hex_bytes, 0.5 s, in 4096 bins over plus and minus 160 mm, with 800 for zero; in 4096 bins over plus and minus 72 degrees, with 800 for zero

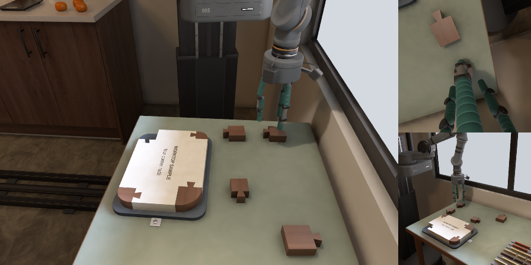R 214 496 724, 0 100 0, -33 0 95, 62. Base. Camera 567, -1 60 80, 100 1 0

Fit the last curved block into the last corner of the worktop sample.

7EF7DD9558008027F083B800800800
